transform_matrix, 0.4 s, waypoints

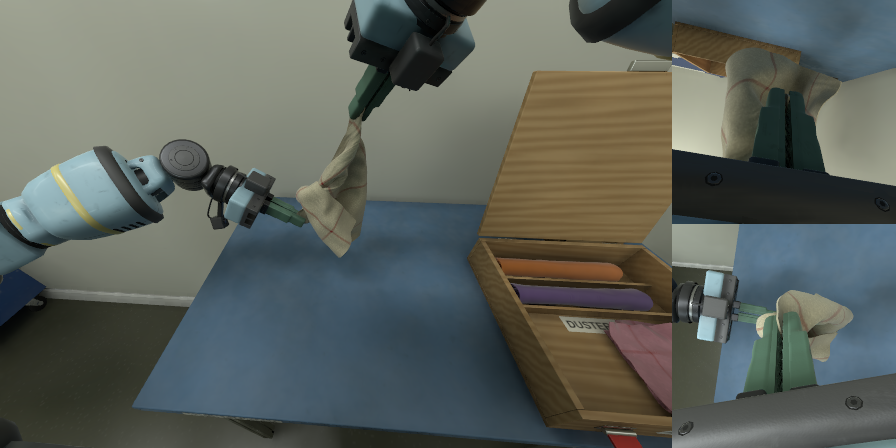R 533 3 365, 44 43 -79, 38 -88 -27, 2. L 538 110 160, 0 -86 -51, 100 1 -1, 2. Base. Head 5 42. Camera 207 7 450, 74 6 -67, 9 -100 0
right matrix: 0.814 0.383 0.437 0.533 0.187 -0.885 0.427 0.003 0.550 -0.266 -0.791 0.365; gripper: 0.002
left matrix: -0.009 1.000 0.004 0.538 0.507 0.007 -0.862 0.110 -0.862 -0.006 -0.507 0.160; gripper: 0.002
base: 0.000 0.000 0.000
head: 0.086 0.732

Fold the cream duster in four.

right matrix: 0.703 0.536 0.468 0.543 0.319 -0.825 0.466 0.021 0.636 -0.178 -0.751 0.368; gripper: 0.000
left matrix: -0.011 1.000 0.007 0.551 0.417 0.011 -0.909 0.104 -0.909 -0.007 -0.417 0.152; gripper: 0.000
head: 0.084 0.732
